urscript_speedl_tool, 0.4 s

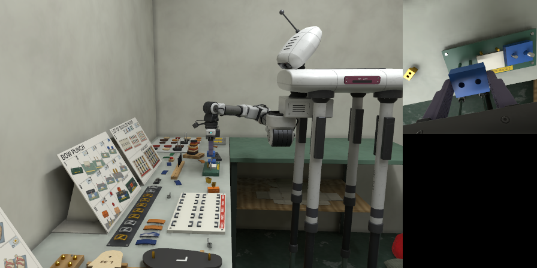R 48 399 1647, 0 100 0, 8 0 100, 53. Base. Camera 516, 0 18 98, 100 1 0

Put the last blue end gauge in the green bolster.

speedl(in_tool([-0.001, -0.022, 0.017, 0.00, 0.00, 0.00]), a=5)
rq_move(155)
set_base([0.001, 0.001, 0.000])
